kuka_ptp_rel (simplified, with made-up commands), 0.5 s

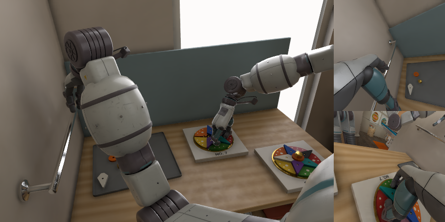R joints 81 72 -101 90 129 -56 -91, 546 -430 33, -1 4 -100, 4 100 4, 27, tips 24 25 133, 25 89 135, 9 54 86. L joints 54 -10 -6 106 -10 -115 3, 723 70 360, 0 0 -100, -100 0 0, 119, tips 21 14 152, 30 -130 154, 6 -130 154. Torso joints 561. Base. Camera 104 377 723, 60 -63 -50, -74 -67 -5

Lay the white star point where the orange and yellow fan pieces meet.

R: PTP_REL {A1 5.18, A2 -0.68, A3 -0.55, A4 4.17, A5 -2.51, A6 1.10, A7 9.53}
R: GRIP(24.3)
R: SET_thumb({thumb_x 0.0, thumb_y 2.8, thumb_z -0.2})
R: SET_index({index_x 0.1, index_y 1.2, index_z 0.0})
R: SET_middle({middle_x 0.0, middle_y 0.0, middle_z 4.8})
L: PTP_REL {A1 -0.04, A2 0.05, A3 0.12, A4 -0.33, A5 0.09, A6 0.24, A7 -0.01}
